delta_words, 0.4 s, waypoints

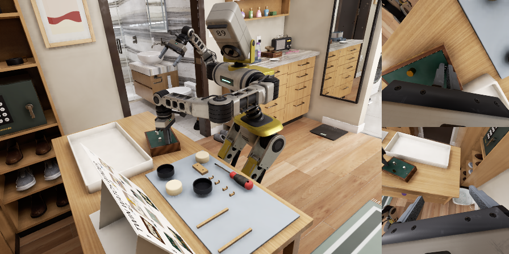R -159 253 1461, -63 68 -38, -72 -33 62, 110. L -149 531 981, 0 100 0, -32 0 -95, 8. Base. Camera 1408, -4 43 90, 100 8 0

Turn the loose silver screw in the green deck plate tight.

L right 0 cw 1 open 10 B500500500
